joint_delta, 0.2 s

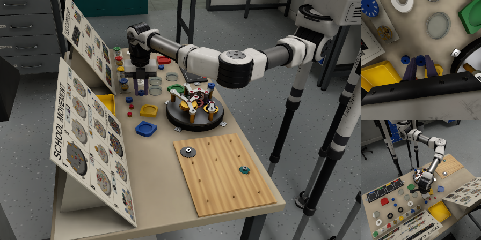R joints -29 91 91 88 89 89 40, 790 -143 43, 0 0 -100, -99 14 0, 23. Torso joints 644. Base. Camera 920 881 702, -21 -77 -61, -97 24 4

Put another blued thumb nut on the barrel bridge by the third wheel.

R500501499500498502500477 B500500500
